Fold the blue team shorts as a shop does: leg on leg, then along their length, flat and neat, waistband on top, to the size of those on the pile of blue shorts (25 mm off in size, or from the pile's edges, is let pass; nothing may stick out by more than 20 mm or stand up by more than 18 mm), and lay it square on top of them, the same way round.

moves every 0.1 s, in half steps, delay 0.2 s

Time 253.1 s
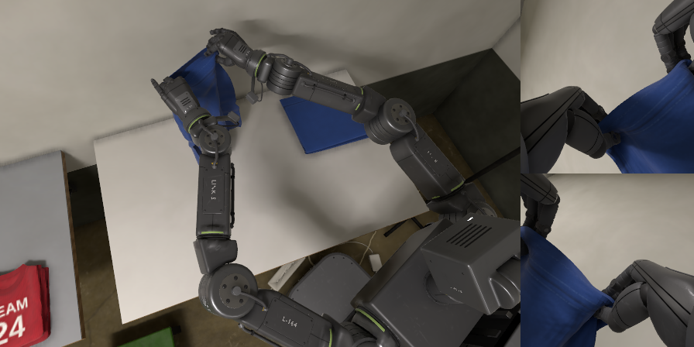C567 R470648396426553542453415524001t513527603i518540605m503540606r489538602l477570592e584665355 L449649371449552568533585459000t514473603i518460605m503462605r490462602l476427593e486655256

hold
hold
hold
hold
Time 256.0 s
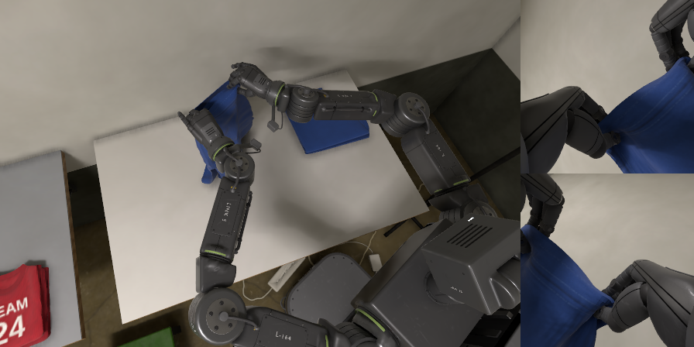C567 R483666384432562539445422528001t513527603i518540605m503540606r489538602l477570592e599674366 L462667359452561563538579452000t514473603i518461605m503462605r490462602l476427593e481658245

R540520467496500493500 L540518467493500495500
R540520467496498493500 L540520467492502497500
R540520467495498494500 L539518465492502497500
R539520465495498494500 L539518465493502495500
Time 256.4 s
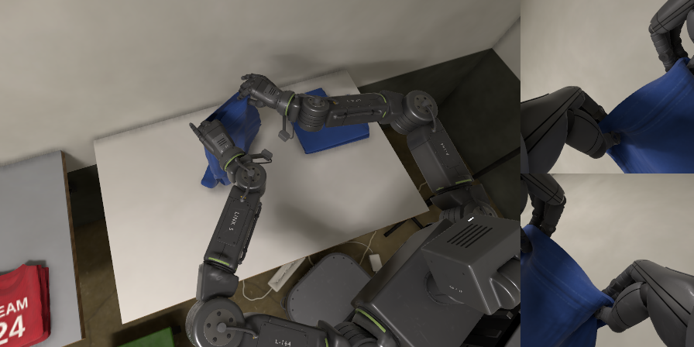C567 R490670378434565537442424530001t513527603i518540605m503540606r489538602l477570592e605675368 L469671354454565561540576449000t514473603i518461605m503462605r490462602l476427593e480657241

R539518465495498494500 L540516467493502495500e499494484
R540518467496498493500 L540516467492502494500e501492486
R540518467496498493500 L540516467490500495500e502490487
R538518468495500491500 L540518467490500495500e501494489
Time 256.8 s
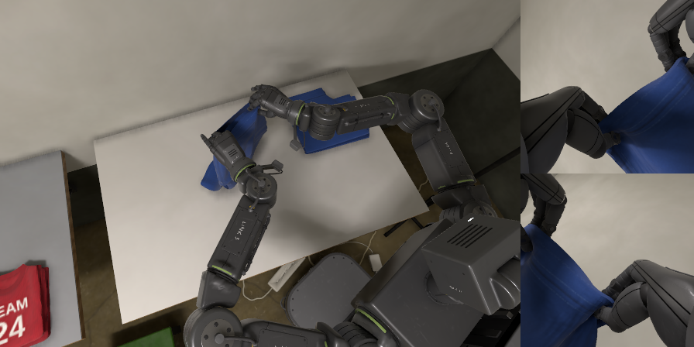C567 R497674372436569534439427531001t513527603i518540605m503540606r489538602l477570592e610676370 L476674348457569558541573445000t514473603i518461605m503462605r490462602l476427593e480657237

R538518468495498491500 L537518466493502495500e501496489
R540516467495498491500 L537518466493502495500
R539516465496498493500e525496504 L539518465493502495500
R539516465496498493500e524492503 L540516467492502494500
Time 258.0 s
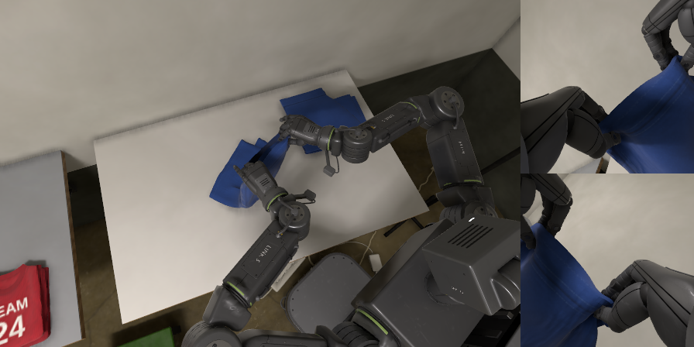C567 R517685355446580526428440534001t513526603i518540605m503540606r489538602l477570592e623675372 L497685330466580549545560434000t514473603i518461604m503462605r490462602l476427593e479655230

R537516469496496490500 L534516469492504497500e512476492
R534514472498496491500 L533516470492504497500e512476495
R531514475496496493500 L531514475493504495500e512476495
R525512477497496494500 L527512479493502495500e510478496
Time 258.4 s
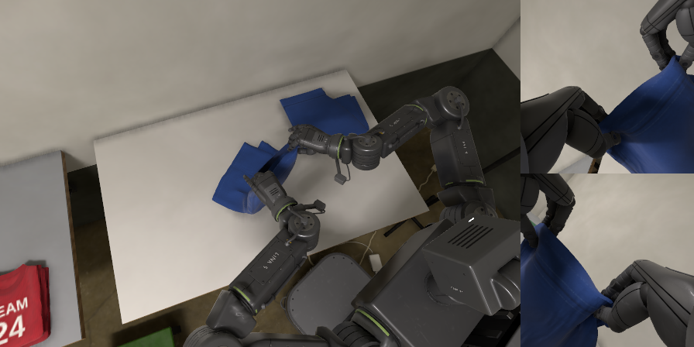C567 R525689349450584522423445533001t513526603i518540605m503539606r489538602l477570592e628675372 L504689324470584546545555430000t514473603i518461604m503462605r490462602l476427593e481651228

R521512481497498494500 L522510480494502497500e510480496
R518508484497498494500 L518508484494502497500e506488497
R515506487 L515506487e504492499
R510502491 L510504491
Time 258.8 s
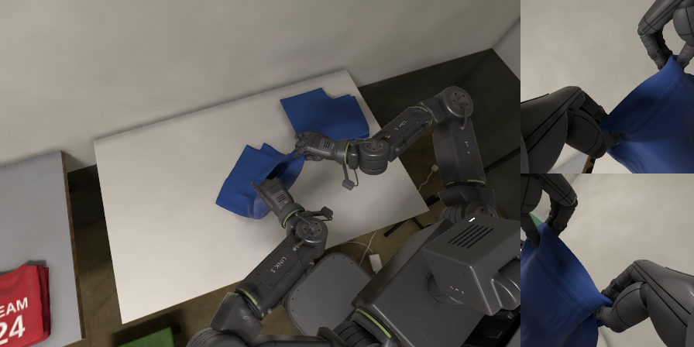C567 R528691346452585521421448533001t513526603i518540605m503539606r489538602l477570592e629675372 L508691321472586544545552427000t514473603i518461604m503462605r490462602l476427593e483648228

R507502493 L507502493499500499500
R504500496499500499500 L504500496
hold
hold
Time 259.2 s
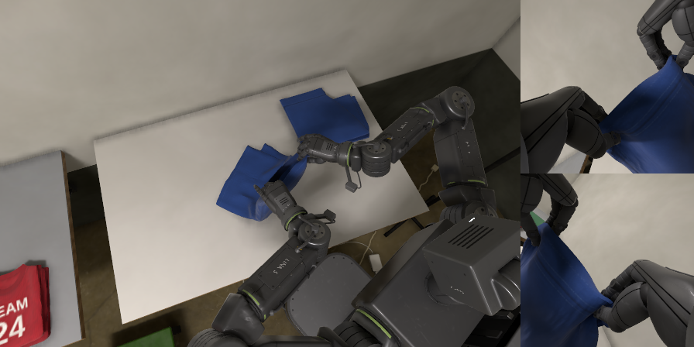C567 R530692344453586520420449533001t513526603i518540605m503539606r489538602l477570592e630675372 L509692320473586543546550427000t514473603i518461604m503462605r490462602l476427593e483647227

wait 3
R499498499
L500500497
hold
hold
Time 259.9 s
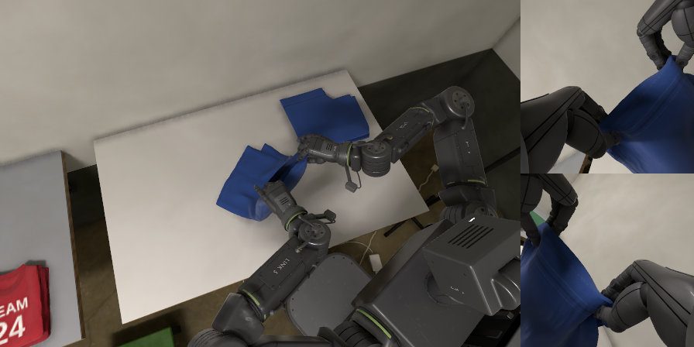C567 R529692344454587519420450533001t513526603i518540605m503539606r489538602l477570592e630675372 L509692320474587543546550426000t514473603i518461604m503462605r490462602l476427593e483647227

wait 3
R503494497 L501496499
R503490497 L501492499500502500500
R503484497 L503484497
R503478497500498500500 L503478497
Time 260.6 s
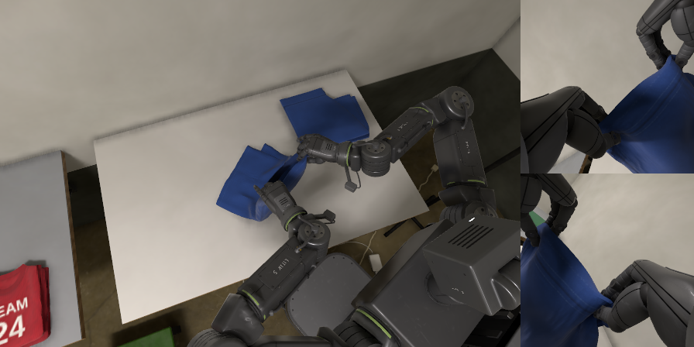C567 R529692344454587519420450533001t513526603i518540605m503539606r489538602l477570592e630675372 L509692320474587543546550426000t514473603i518461604m503462605r490462602l476427593e483647227

R504470496 L503470497500502500500
R506464497 L506464497
R507456496 L507456496500504500500
R507450496e506468495 L507450496
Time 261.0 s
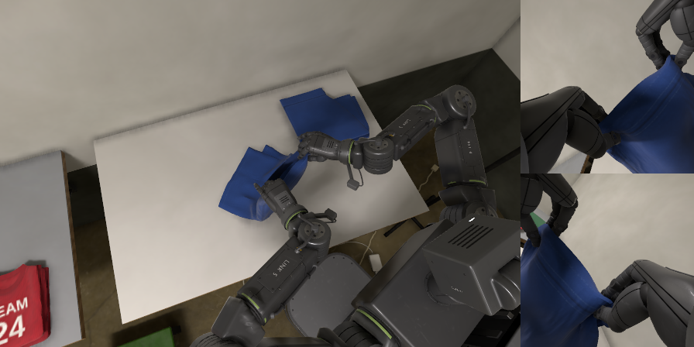C567 R530688344454587519420450533001t513526603i518540605m503539606r489538602l477570592e630673372 L509688320474587543545550426000t514473603i518461604m503462605r490462602l476427593e484646226

R512442495 L510444496500504500500
R513438494500498500500 L513440496500504500500e516476482
R516438494 L516438497500506500500e516476482
R517438495500498500500 L517438495500506500500e516478485
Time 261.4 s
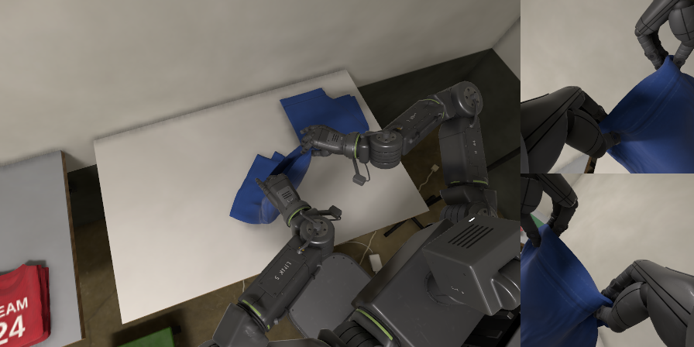C567 R531679344454587519420450532001t513526603i518540605m503539606r489538602l477570592e631668371 L510679319475587543543550425000t514473603i518461604m503462605r490462602l476427593e485644223

R521440497 L520440495500506500500e516480488
R524440497500498500500 L524442494500506500500
R530442497500498500500 L530442494500508500500
R533442497500496500500 L534442496500508500500
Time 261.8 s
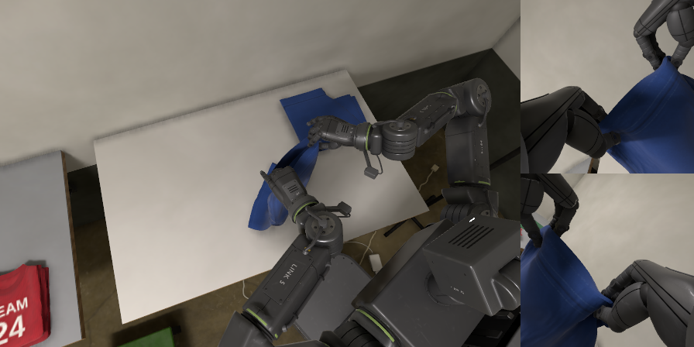C567 R534668343454587518419450532001t513526603i518540605m503539606r489538602l477570592e633663370 L513668319477587544541550423000t514473603i518461604m503462605r490462602l476427593e488639220

R534444496 L536444495500508500500
R534444496500496500500e532474487 L536444495501508501500
R537446496e536470483 L536446495501508501500
R537446496500496500500e535474485 L537446493500506500500
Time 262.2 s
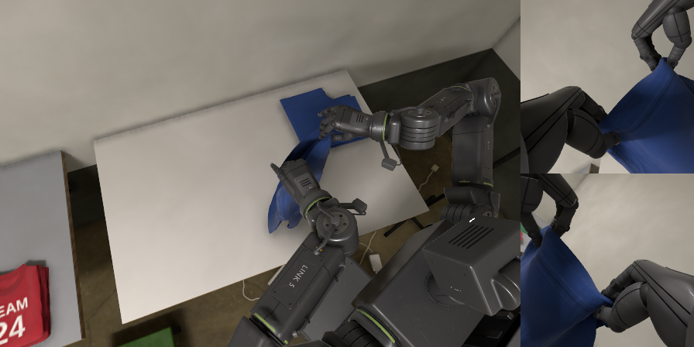C567 R540658343453587517419450530001t513526603i518540605m503539606r489538602l477570592e637660368 L519658318479587545537549421000t514473603i518461604m503462605r490462602l476427593e491636219

R536450495e527484489 L536450495500506500500
R531454496500496500500e520488490 L536454495501506499500
R530460497 L530462494501506499500
R526466498500498500500 L526468496500506500500
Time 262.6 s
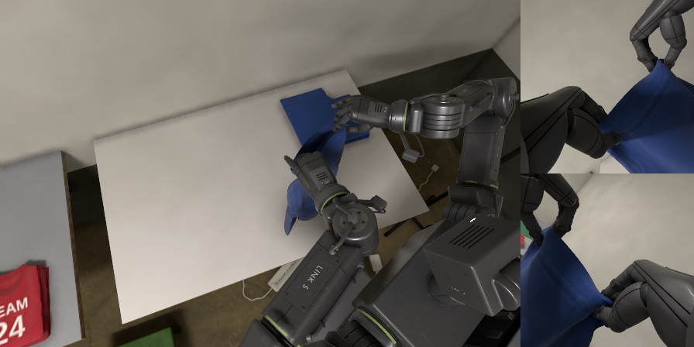C567 R546649343453587516418450528001t513526603i518540605m503539606r489538602l477570592e643655366 L526649318480587546533550420000t514473603i518461604m503462605r490462602l476427593e495632219

R521472497500498500500 L520474495
R517478495i496475484e513492494 L517478495
R513484496e515490492 L513484496500502500500
R509488498e515490492 L510490496
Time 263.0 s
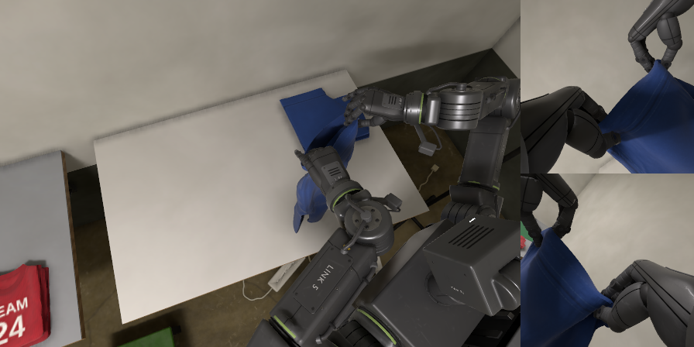C567 R550643343452587516418450527001t513526603i518540605m503539606r489538602l477570592e646654364 L530644318482587546531550419000t514473603i518461604m503462605r490462602l476427593e497630220

R506494497e509494495
hold
hold
hold
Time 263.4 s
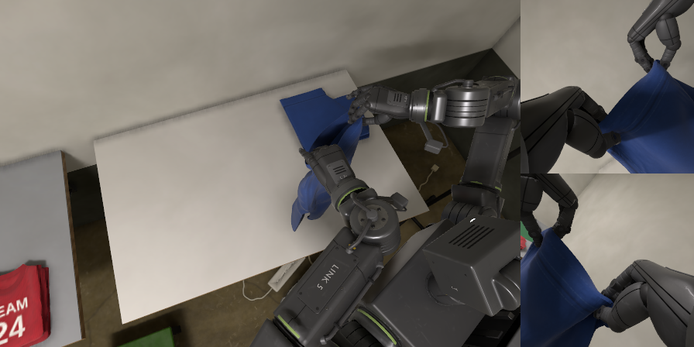C567 R551642343452587515418450527001t513526603i518540605m503539606r489538602l477570592e649652363 L532642317482587546531550419000t514473603i518461604m503462605r490462602l476427593e498629220

Li496524485
hold
hold
hold
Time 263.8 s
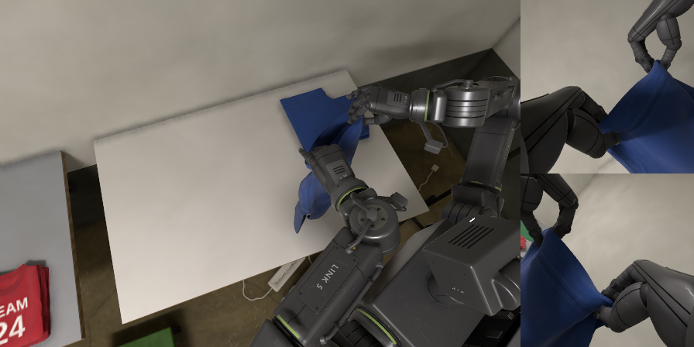C567 R551642343452587515418450527001t513526603i518540605m503539606r489538602l477570592e649652363 L532642318482587546531550419000t514473603i518461604m503462605r490462602l476427593e498629220

hold
hold
hold
hold
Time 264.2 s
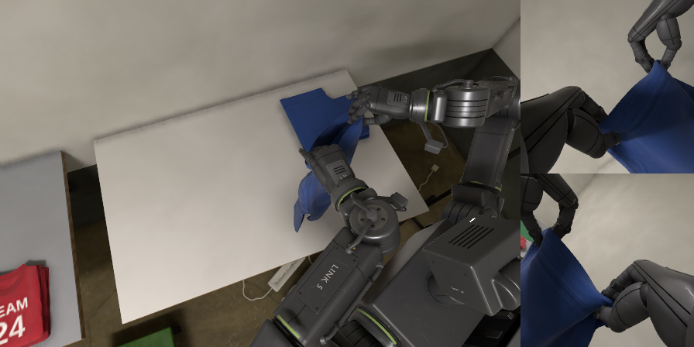C567 R551642343452587515418450527001t513526603i518540605m503539606r489538602l477570592e649652363 L532642318482587546531550419000t514473603i518461604m503462605r490462602l476427593e498629220

hold
hold
hold
hold
